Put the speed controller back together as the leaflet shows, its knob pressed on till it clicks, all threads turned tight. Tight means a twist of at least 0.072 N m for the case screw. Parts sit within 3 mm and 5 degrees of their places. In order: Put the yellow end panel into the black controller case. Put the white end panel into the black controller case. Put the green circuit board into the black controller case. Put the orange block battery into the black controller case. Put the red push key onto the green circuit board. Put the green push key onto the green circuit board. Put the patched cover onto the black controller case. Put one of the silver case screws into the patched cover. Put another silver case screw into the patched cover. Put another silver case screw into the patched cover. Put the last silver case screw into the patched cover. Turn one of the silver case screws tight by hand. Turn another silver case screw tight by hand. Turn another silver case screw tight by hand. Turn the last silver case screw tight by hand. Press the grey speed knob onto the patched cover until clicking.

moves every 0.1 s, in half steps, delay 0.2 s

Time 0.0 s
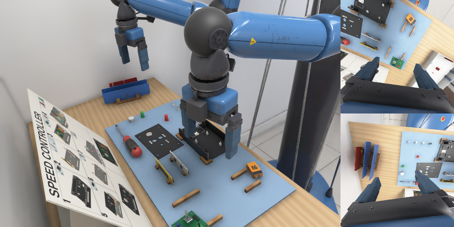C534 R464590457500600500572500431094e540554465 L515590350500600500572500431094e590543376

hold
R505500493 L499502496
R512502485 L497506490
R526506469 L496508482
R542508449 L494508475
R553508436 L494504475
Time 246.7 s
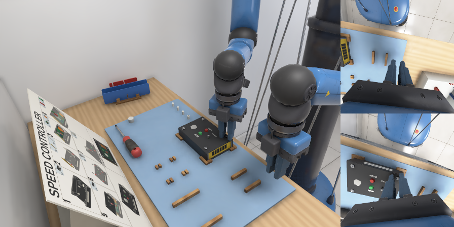C534 R533627398500600501591500458014e559581472 L553618352500600500552500414012e619582392

R500498500500392500500
R500500500498392499500
R500500500498392499500
R500500500500392500500
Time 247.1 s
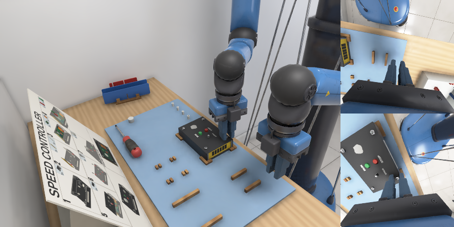C534 R533627398500600501592500539014e559581472 L553618352500600500552500414012e619582392

R500500500500392500500
R500498500500392500500
R500498500500390500500
R502500501500392500500
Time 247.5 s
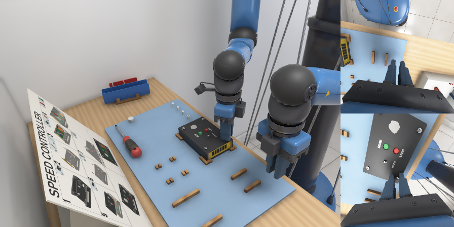C534 R533627397500600500534500594014e559581472 L553618352500600500552500414012e619582392

R502500501500402500500
R500500500500418500500
R500498500498444499500
R500498500498476499500
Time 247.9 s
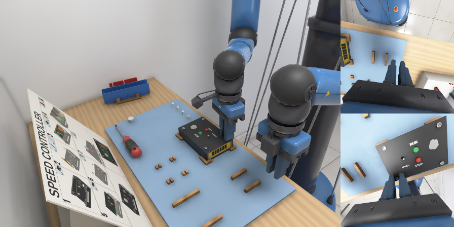C534 R533627398500600500456500590014e559581472 L553618352500600500552500414012e619582392

hold
hold
R500500500500500500491
hold
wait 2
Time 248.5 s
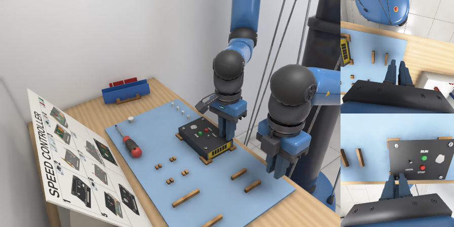C534 R533627397500600500435501576014e559581472 L553618352500600500552500414012e619582392

R500500500
hold
R500498500500506500497
R500498500500530500500
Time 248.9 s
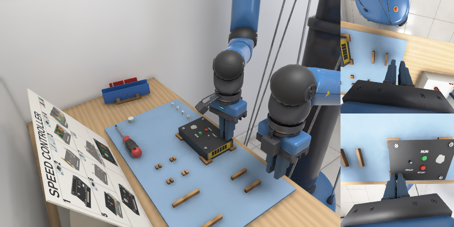C534 R533627397500600500435501576007e559581472 L553618352500600500552500414012e619582392

R500500500500556500500
R499500502502582501500
R499500502502600501500
R500500500500606500500
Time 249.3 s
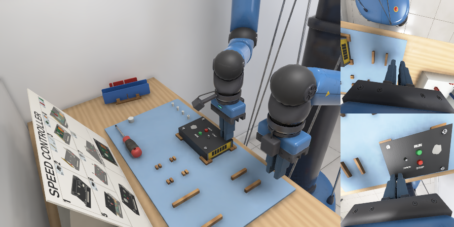C534 R533627397500600500461500592007e559581472 L553618352500600500552500414012e619582392

R500500500500608500500
R500500500502608501500
R500500500502608501500
R500500500500608500500
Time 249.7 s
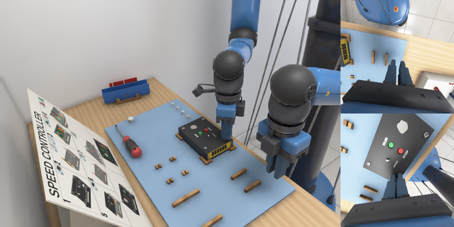C534 R533627398500600500540500592007e559581472 L553618352500600500552500414012e619582392

R500500500500608500500
R500500500500608500500
R500500500500608500500
R500500500502608501500
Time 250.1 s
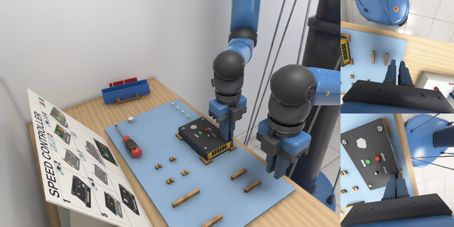C534 R533627398500600500595500533007e559581472 L553618352500600500552500414012e619582392

R500500500502608501500
R500500500500608500500
R500500500500608500500
R500500500500608500500
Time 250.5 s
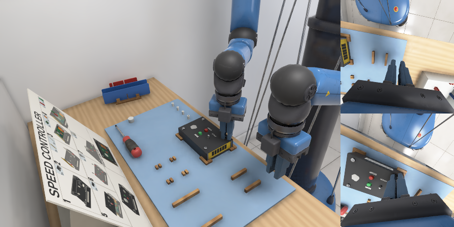C534 R533627398500600501588500452007e559581471 L553618352500600500552500414012e619582392

R500500500500608500500
R500500500500608500500
R500500500502608501500
R500500500502608501500
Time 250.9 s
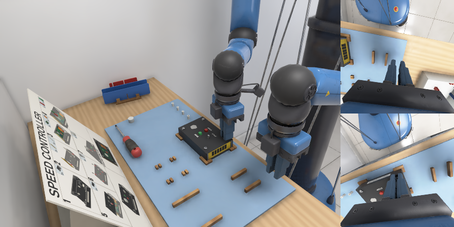C534 R533627398501600501534500406007e559581472 L553618352500600500552500414012e619582392

R500500500500608500500
R500500500499608502500
R500500500502608501500
R500500500500610500500
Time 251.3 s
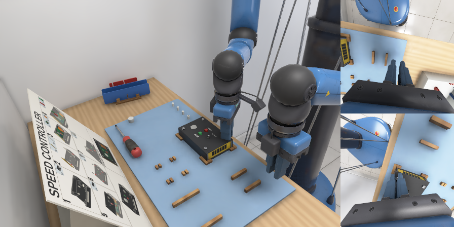C534 R533627398501600500445501417007e559581472 L553618352500600500552500414012e619582392

R500500500500606500500
R500500500500590500500
R500500500500570500500
R500500500500540500500
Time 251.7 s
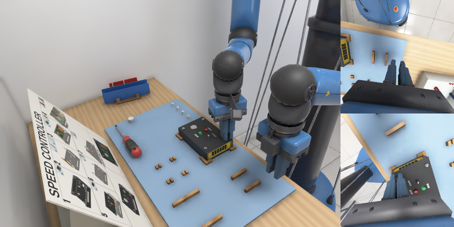C534 R533627397501600500402501483007e559581472 L553618352500600500552500414012e619582392

hold
hold
hold
hold
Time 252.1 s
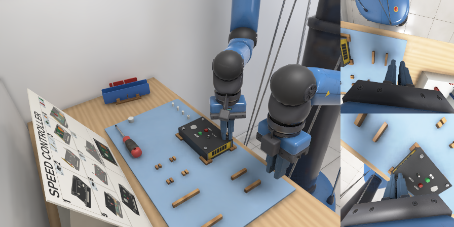C534 R533627397501600500400501507007e559581472 L553618352500600500552500414012e619582392

hold
R500502500
hold
hold
R500502500500500500508
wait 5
R502498501500486500500
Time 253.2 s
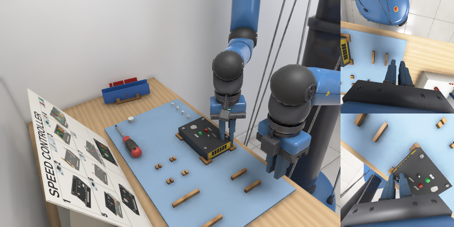C534 R533628397501600500400501507015e559581472 L553618352500600500552500414012e619582392

R502498501500458500500
R500500500500430500500
R500500500500406500500
R500500500500396500500
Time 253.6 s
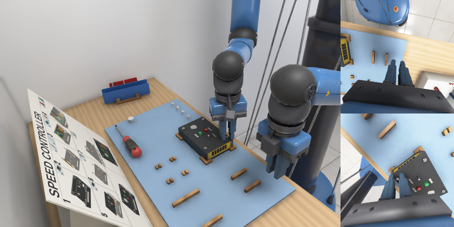C534 R533628398501600500401501485015e559581472 L553618352500600500552500414012e619582392

R500500500500392500500
R500498500498392499500
R500498500498392499500
R500500500500392500500
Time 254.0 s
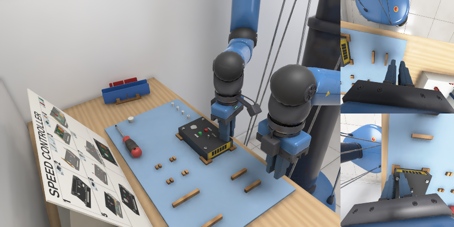C534 R533628398501600501441501419015e559581472 L553618352500600500552500414012e619582392

R500500500500392500500
R500500500500392500500
R500500500500392500500
R500500500500392500500
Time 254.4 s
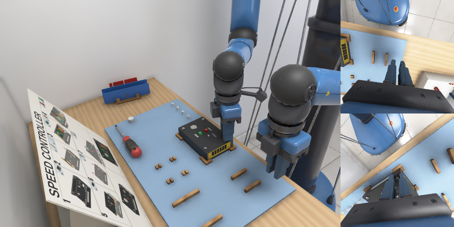C534 R533628397501600501520500402015e559581472 L553618352500600500552500414012e619582392

R500498500500392500500
R502498501500392500500
R502500501500392500500
R500500500500392500500
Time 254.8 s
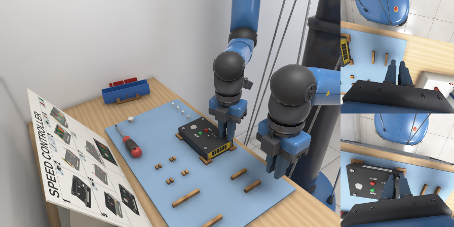C534 R533628397500600501586500449015e559581472 L553618352500600500552500414012e619582392

R500500500500392500500
R500500500500392500500
R499500502501392498500
R499500502501392498500
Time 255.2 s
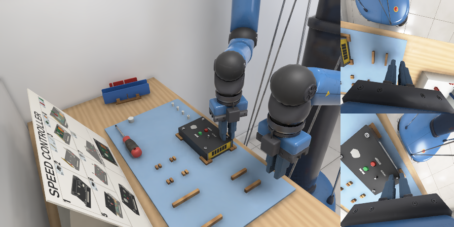C534 R533628398500600501598500519015e559581472 L553618352500600500552500414012e619582392

R500498500498392499500
R501498498498392499500
R500500500500392500500
R500502500500392500500
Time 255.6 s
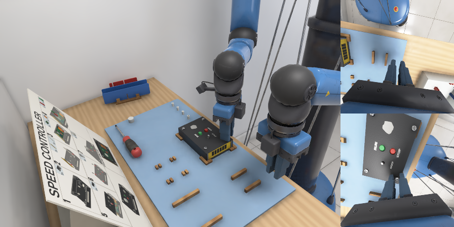C534 R533628398500600500552500585015e559581472 L553618352500600500552500414012e619582392

R500502500500392500500
R500502500498402499500
R500502500498418499500
R500502500500444500500
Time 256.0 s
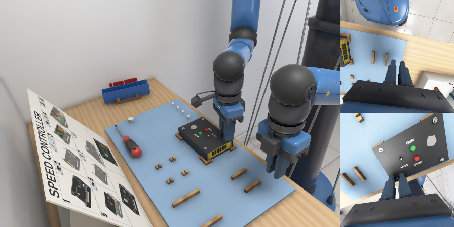C534 R533628398500600500463500593015e559581472 L553618352500600500552500414012e619582392

R500502500500476500500
hold
R501502498500500500500
hold
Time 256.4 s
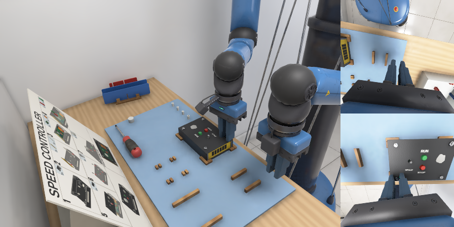C534 R533628398500600500435500576015e559581472 L553618352500600500552500414012e619582392

R501502498500500500491
hold
hold
hold
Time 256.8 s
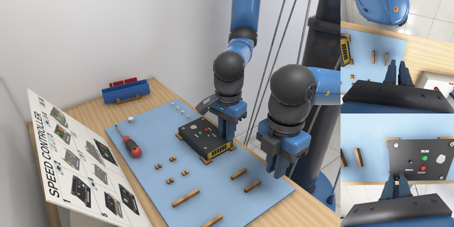C534 R533628398500600500434500575015e559581472 L553618352500600500552500414012e619582392

hold
hold
R500502500500520500497
R500502500500556500497
R500502500500584500500
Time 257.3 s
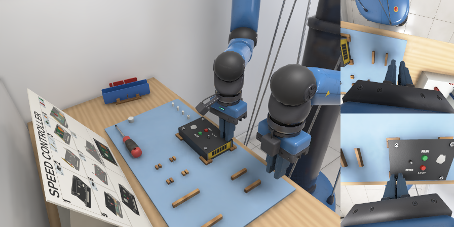C534 R533628398500600500436500577008e559581472 L553618352500600500552500414012e619582392

R500502500500600500500
R500502500500608500500
R499502502500610500500
R499502502500612500500
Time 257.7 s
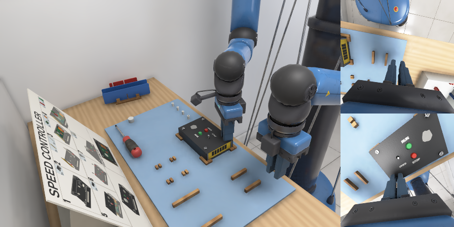C534 R533628397500600500495500600007e559581472 L553618352500600500552500414012e619582392

R499502502500610500500
R499502502502610501500
R499502502502610501500
R499502502500610500500
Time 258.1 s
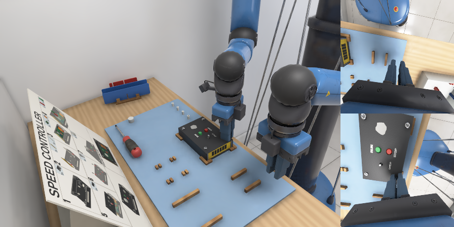C534 R533628397500600500570500571007e559581472 L553618352500600500552500414012e619582392

R499502502500610500500
R501502503502610501500
R501502503502610501500
R501502503501610498500
